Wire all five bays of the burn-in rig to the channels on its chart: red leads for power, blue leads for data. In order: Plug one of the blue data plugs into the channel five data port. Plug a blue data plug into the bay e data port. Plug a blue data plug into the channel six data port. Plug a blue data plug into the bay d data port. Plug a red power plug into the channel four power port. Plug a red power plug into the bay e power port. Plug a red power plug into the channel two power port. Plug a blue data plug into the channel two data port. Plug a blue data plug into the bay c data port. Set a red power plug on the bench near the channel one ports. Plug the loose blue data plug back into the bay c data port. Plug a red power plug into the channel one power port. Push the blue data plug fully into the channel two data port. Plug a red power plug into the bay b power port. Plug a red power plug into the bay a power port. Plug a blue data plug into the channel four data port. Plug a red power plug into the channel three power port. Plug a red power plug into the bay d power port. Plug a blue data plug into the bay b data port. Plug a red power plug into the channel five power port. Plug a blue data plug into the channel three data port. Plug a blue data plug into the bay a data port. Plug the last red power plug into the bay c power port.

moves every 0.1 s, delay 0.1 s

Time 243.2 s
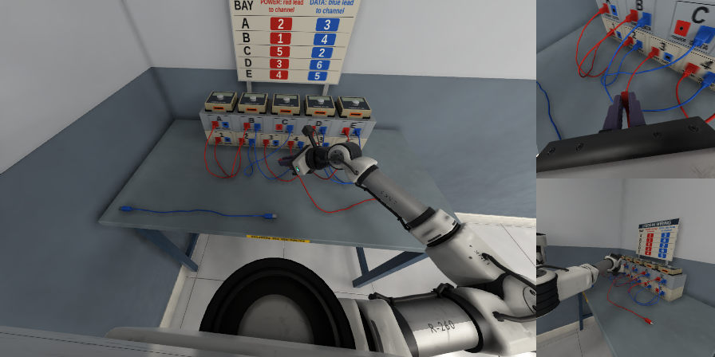C550 R517610368440559553567501574012e595581258 E505550

R535483515500519499500
R535483516500519499500
R535482516500519500500
R535483516500519500500
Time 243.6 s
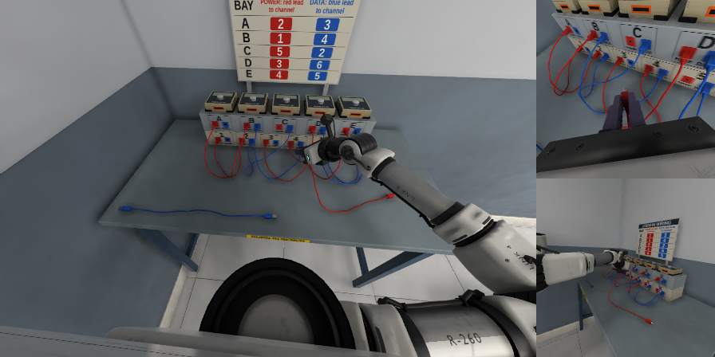C550 R532603374457560568585501553012e595569253 E505550

R535483516501520500500
R535486516500520500500
R533495516500519500500
R528509517500518500500
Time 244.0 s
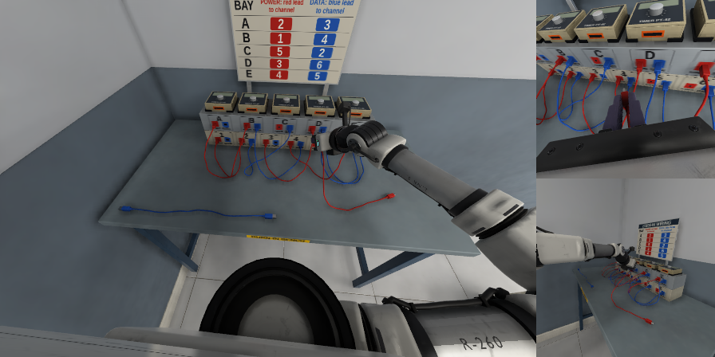C550 R547596381478560577596501527012e594558252 E505550

R518529516500515500500
R508545515500511499500
R502552516500509499500
R501550519500509500500
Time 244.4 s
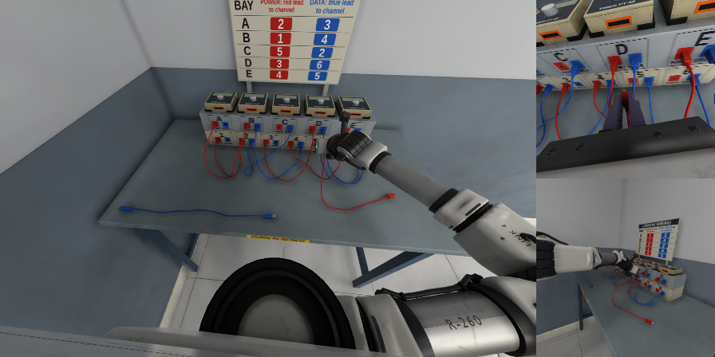C550 R553610388493560580600500508012e594563258 E505550

R502539522500510500500
R503527524500510500500e494527529
R503515518499507500500e495514521
R502507511500505500500e497508512
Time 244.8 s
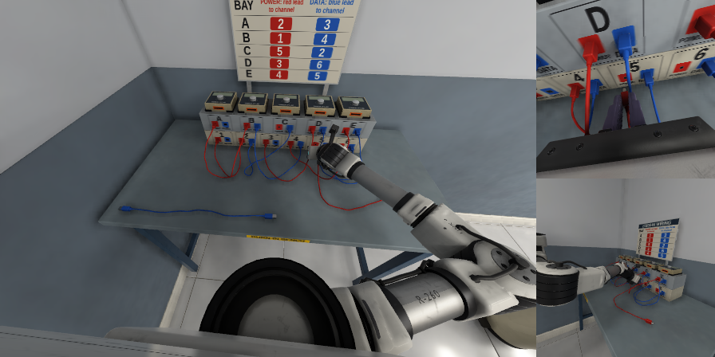C550 R554624397504560580600500495012e593579269 E505550

R502502505e498504506
hold
hold
hold
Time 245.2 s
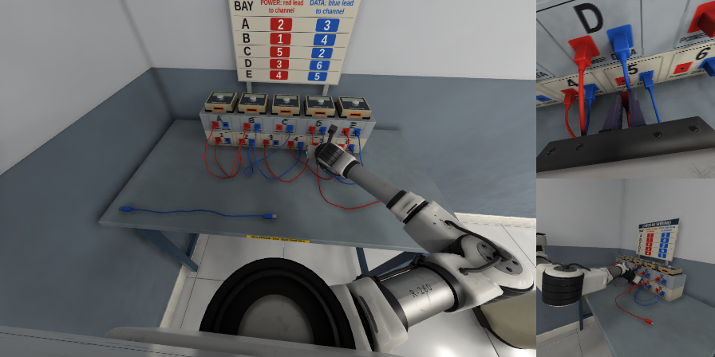C550 R555626399507560580600500492012e592581272 E505550

hold
R494499497
R489497492
R485496487
R485495484
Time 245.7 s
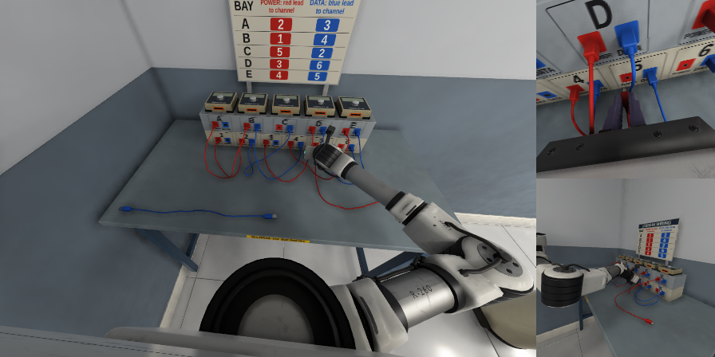C550 R552625397506560580600500492012e592582272 E505550

R487495484
R491495486
R494497491
R497498495
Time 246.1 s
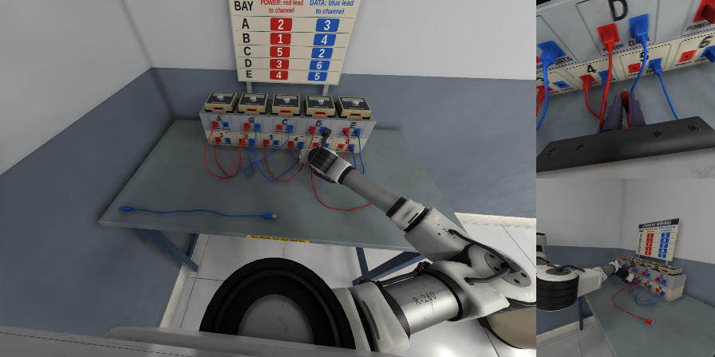C550 R547623390507560580600500492012e593582269 E505550

hold
R500500499
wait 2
R498498498500500497500
R496497495499500495500e500490504
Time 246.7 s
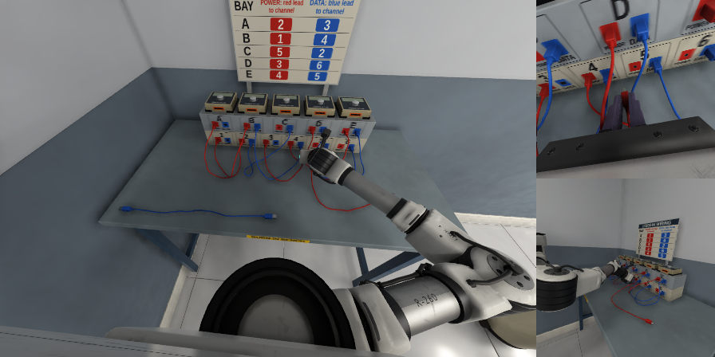C550 R547623390506560580600500492012e593582268 E505550

R493495492499500491500
R491494490499500489500
R492494491499500489500
R494496493499500492500
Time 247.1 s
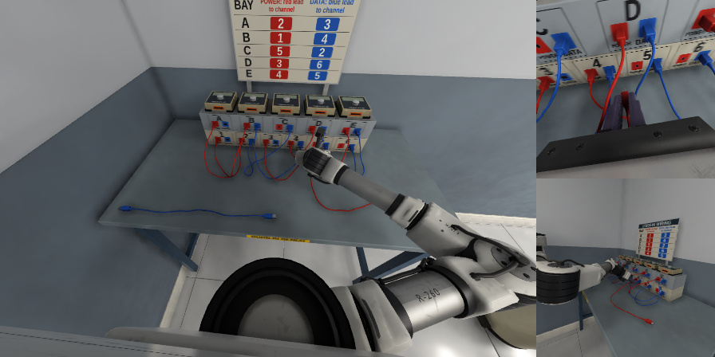C550 R544620387513560579599489492012e593578270 E505550

R496497496499500495500
R498498498500500497500
R499499499
hold
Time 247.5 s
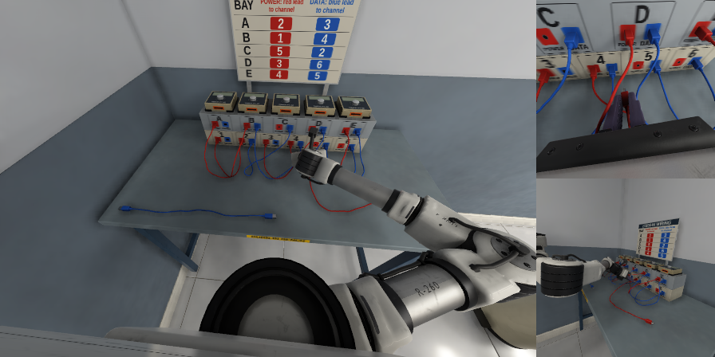C550 R542619384518559578598480492012e592575272 E505550

hold
R500501504500500502500
R500502508500500504500
R501503510500500506500
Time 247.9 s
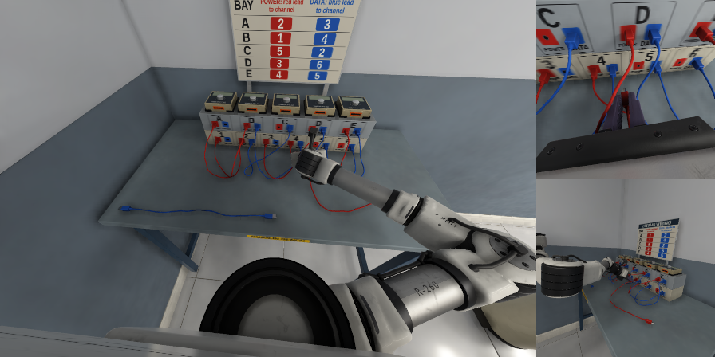C550 R542619385518559579598481492012e592575273 E505550

R501504511500500507500
R501504512501500506500
R501504512501500506500
R501505513501500506500e498505505
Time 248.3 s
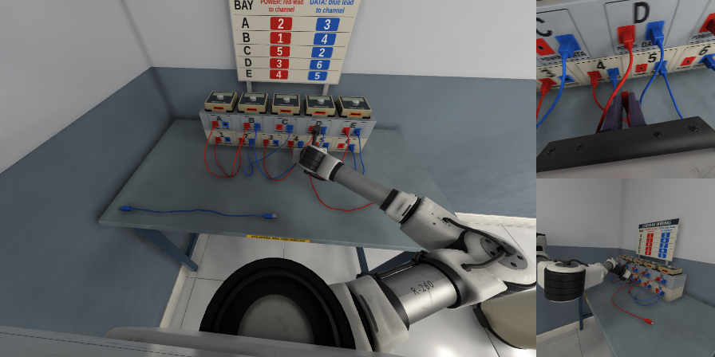C550 R543621390512560579599490492012e592579274 E505550

R504506513500500506500
R516507515500500505500
R527508515501500504500
R527507511501501503500
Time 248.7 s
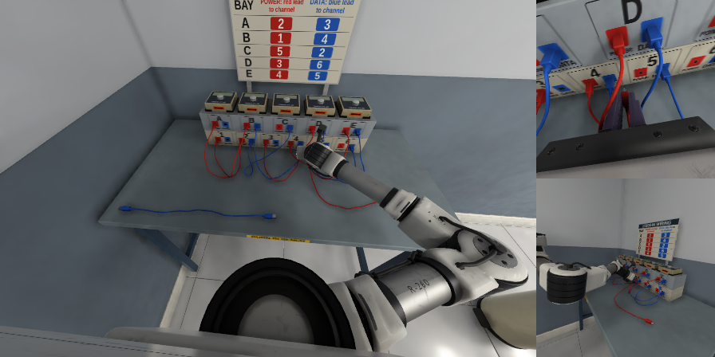C550 R547623396508561579600498492012e592581275 E505550

R519504506
R511501504500500500500
R507501502
R505501501
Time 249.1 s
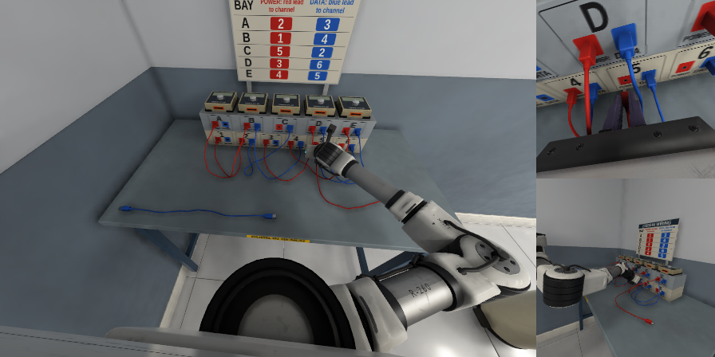C550 R554625399507560580600500491012e592582273 E505550

hold
R501500501
hold
hold
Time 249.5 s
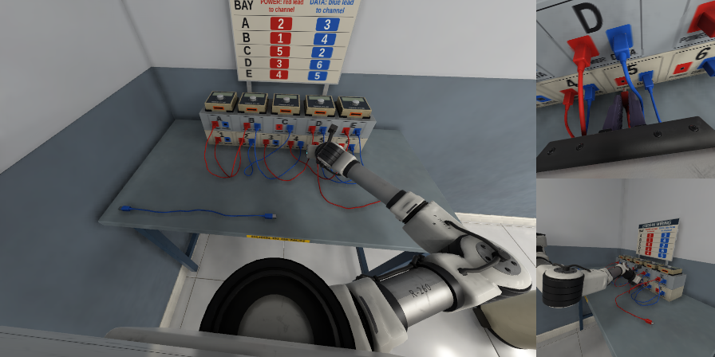C550 R555625399507560579600500491012e592582272 E505550

hold
R500500505
R500500511
R500500512e497494512
R500500511e497495511
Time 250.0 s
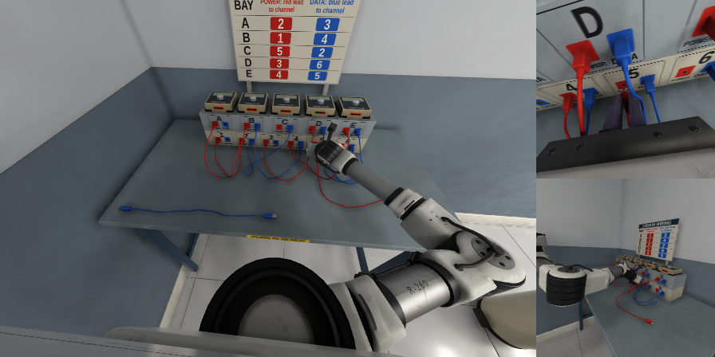C550 R555625402507560579600500491012e592582274 E505550

R501499509e498499507
R500500509
R500501509
R501501510
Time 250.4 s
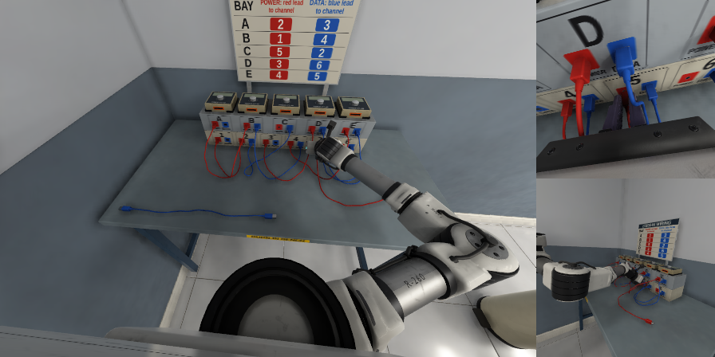C550 R555625405507561579600500491012e591581278 E505550

hold
hold
R500501503
R500501500
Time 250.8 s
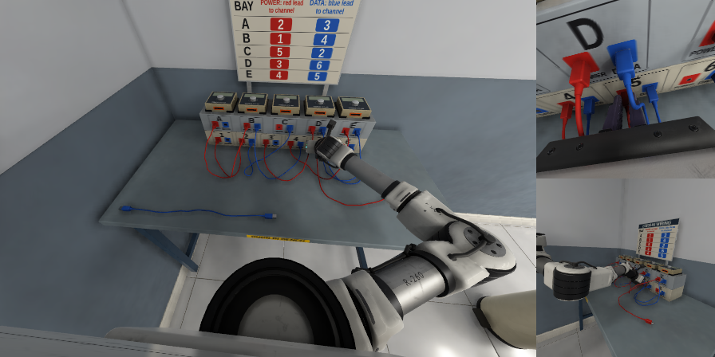C550 R556625406507561579600500491012e591581279 E505550

R499501499
hold
hold
R499500499499500500516
hold
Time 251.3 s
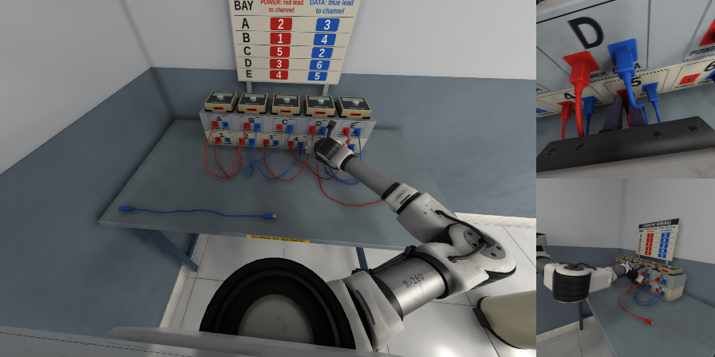C550 R556625405507560580600500491012e591582278 E505550

hold
hold
R501499499
R500495493501499500500
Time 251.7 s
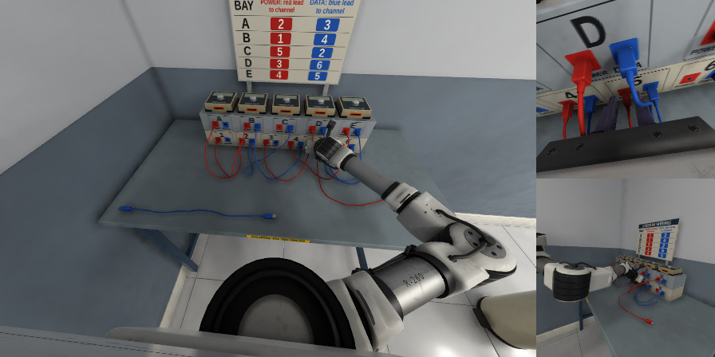C550 R555625405507561579600500491028e591581278 E505550

R500488484
R499480474500498500500e507483477
R497474466500497500500e508478469
R495471460500496500500
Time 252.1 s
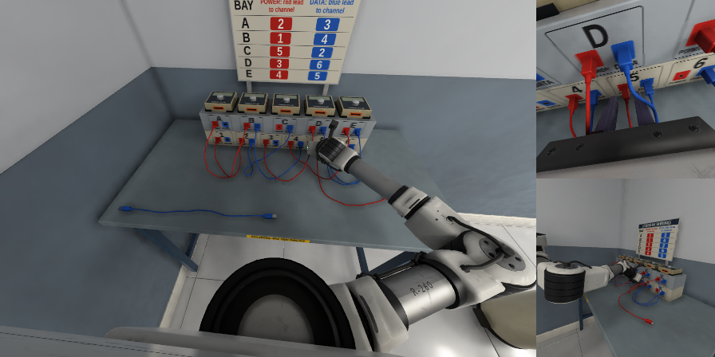C550 R555620399506560580600500492028e592578272 E505550

R492470458500494500500
R480476460500489500500e502475464
R467483465500484500500
R458492473500481500500
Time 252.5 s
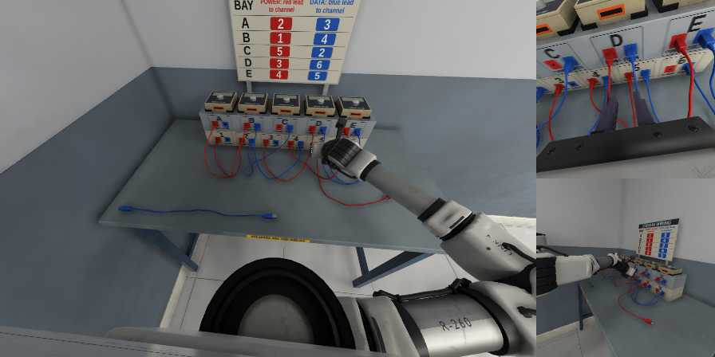C550 R551609382499560580600500502028e595569256 E505550

R454498479500480500500
R452502483500480500500
R451504485500480501500e498488507
R448505486500480501500
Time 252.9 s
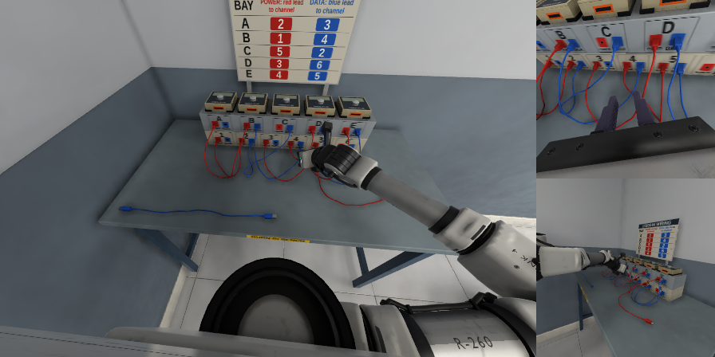C550 R533607372477560577596499529028e594564252 E505550

R447505486500481500500
R445505485499481500500
R444505485500482500500
R444506484500482500500e496500530
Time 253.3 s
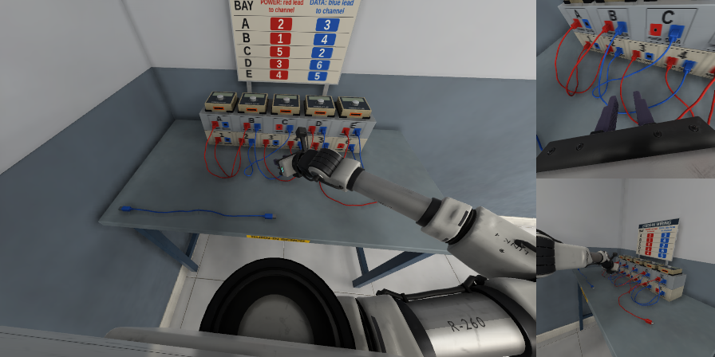C550 R511609366457560568584500554028e594561259 E505550

R444506484500483501500e494500533
R445506485500484501500e491500537
R444506485500485500500e491506540
R445505485500485500500e488507542
